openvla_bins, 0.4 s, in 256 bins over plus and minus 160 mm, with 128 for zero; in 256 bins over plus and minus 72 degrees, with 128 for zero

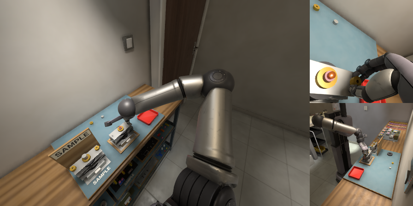R -142 95 583, 1 75 66, -36 -61 70, 12, tips 12 27 104, 20 52 106, 5 52 105, -9 36 47. Base. Camera 583, 0 -74 -67

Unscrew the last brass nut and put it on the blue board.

128 127 126 128 99 104 0 128 123 129 128 129 129 128 129 128 128 128 128 128 128 128
